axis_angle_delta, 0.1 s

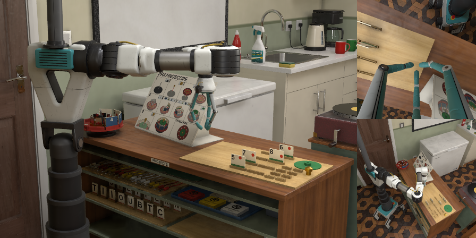R 352 -459 944, 0 0 -100, 60 80 0, 18, tips 0 -16 200, 13 7 199, -13 8 199. Base. Camera -1827 -902 1543, 94 24 -25, 24 -97 0

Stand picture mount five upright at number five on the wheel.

position: -3.7 -4.8 -0.4; rotation: 0.00 0.00 -1.00 22.7; gripper: 1.8; thumb: 0.0 0.0 0.0; index: 0.0 0.0 0.0; middle: 0.0 0.0 0.0
base: 0.0 0.0 0.0
